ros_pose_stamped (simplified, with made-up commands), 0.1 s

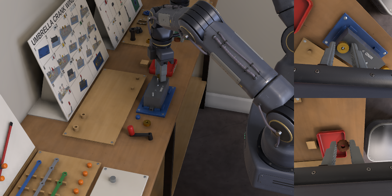R 494 -353 110, 0 0 -100, -100 -3 0, 26. L 502 -155 68, 0 0 -100, -60 80 0, 32. Base. Camera 147 1218 1010, 23 -77 -59, -96 -29 1
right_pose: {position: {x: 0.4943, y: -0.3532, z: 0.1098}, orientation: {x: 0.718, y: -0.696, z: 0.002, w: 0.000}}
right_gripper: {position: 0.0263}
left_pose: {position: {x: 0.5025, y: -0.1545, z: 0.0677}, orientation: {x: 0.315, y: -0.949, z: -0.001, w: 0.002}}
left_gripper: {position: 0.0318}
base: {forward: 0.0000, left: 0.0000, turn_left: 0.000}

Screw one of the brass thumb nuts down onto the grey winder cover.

right_pose: {position: {x: 0.4944, y: -0.3533, z: 0.1098}, orientation: {x: 0.718, y: -0.696, z: 0.003, w: 0.000}}
right_gripper: {position: 0.0167}
left_pose: {position: {x: 0.5025, y: -0.1545, z: 0.0680}, orientation: {x: 0.547, y: -0.837, z: -0.001, w: 0.002}}
base: {forward: 0.0001, left: -0.0001, turn_left: 0.000}
